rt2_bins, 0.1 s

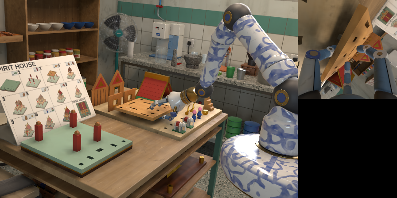R 621 -191 65, 82 -1 -57, 57 -1 82, 54, tips 0 -35 147, 30 18 146, -30 17 146. Base. Camera -60 1024 555, 49 -82 -30, -84 -54 8

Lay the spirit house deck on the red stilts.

0 127 127 130 127 125 128 165 128 128 128 127 127 128 129 127 128 128 128 128
